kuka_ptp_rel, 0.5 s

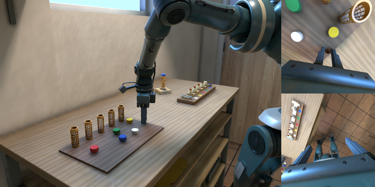R joints 115 35 -86 103 -65 103 -108, 399 -121 377, 0 0 -100, 0 -100 0, 110. L joints 64 120 -111 113 -95 45 -108, 134 555 28, 1 0 -100, 98 -19 1, 23. Torso joints 480. Base. Camera -690 648 392, 95 -9 -29, -10 -100 0

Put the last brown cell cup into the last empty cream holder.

L: PTP_REL {A1 0.00, A2 -0.09, A3 -0.12, A4 -0.08, A5 -0.02, A6 -0.12, A7 0.02}
L: GRIP(9.9)
